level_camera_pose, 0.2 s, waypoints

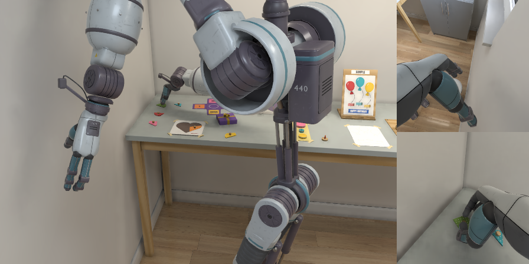R -228 768 1898, -44 90 -1, -3 0 100, 6, tips 24 39 133, 26 77 135, 9 54 93. L -369 516 832, -56 80 21, -27 -42 87, 119, tips 21 14 152, 30 -130 154, 6 -130 154. Base. Camera 788, -1 45 89, 100 2 0
R443692724456590499497500600006t500500500i500500500m500500500 L408629458444580521473458587119t500500500i500500500m500500500 B500500500

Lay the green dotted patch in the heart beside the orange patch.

R443695724456590499497500600006i500499500m500500499 L408629458443580521473458586119
